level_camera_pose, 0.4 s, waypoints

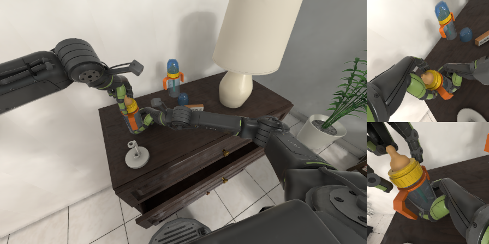R -201 433 382, -80 54 -27, -31 1 95, 52, tips 15 12 124, 24 78 125, 6 81 125, -10 43 55, -22 42 51. L -202 315 382, 0 100 0, 10 0 -99, 64, tips 15 -7 124, 23 -87 125, 7 -87 125, -10 -40 65, -21 -39 59. Base. Camera 457, 0 73 68, 100 0 0
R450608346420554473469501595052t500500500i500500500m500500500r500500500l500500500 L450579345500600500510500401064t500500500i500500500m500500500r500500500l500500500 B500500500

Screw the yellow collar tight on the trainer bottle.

R450608346420554473469501595038t503543487i498477495m499477494 L450579345500600501576501435057t500494500i500505500m500505500l500500499
